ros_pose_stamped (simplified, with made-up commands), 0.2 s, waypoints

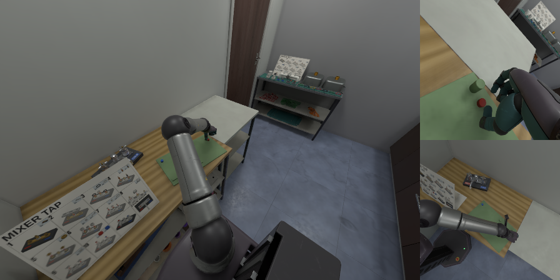R 509 -520 39, 0 -2 -100, 26 -96 2, 16, tips 17 26 106, 17 69 108, 7 44 74, -10 41 66, -21 39 60. Base. Camera -5 88 756, 46 -56 -68, -77 -64 0
pose: {position: {x: 0.5085, y: -0.5195, z: 0.0385}, orientation: {x: 0.991, y: 0.134, z: 0.001, w: 0.008}}
gripper: {position: 0.0156}
thumb: {thumb_x: 0.0171, thumb_y: 0.0257, thumb_z: 0.1062}
index: {index_x: 0.0171, index_y: 0.0689, index_z: 0.1076}
middle: {middle_x: 0.0066, middle_y: 0.0436, middle_z: 0.0737}
ring: {ring_x: -0.0099, ring_y: 0.0407, ring_z: 0.0658}
little: {little_x: -0.0215, little_y: 0.0394, little_z: 0.0596}
base: {forward: 0.0000, left: 0.0000, turn_left: 0.000}

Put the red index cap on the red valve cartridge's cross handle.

pose: {position: {x: 0.5096, y: -0.5188, z: 0.0208}, orientation: {x: 0.991, y: 0.134, z: 0.001, w: 0.008}}
gripper: {position: 0.0158}
thumb: {thumb_x: 0.0170, thumb_y: 0.0256, thumb_z: 0.1062}
index: {index_x: 0.0170, index_y: 0.0687, index_z: 0.1069}
middle: {middle_x: 0.0066, middle_y: 0.0436, middle_z: 0.0738}
ring: {ring_x: -0.0100, ring_y: 0.0408, ring_z: 0.0653}
little: {little_x: -0.0213, little_y: 0.0395, little_z: 0.0596}
base: {forward: 0.0000, left: 0.0001, turn_left: 0.000}
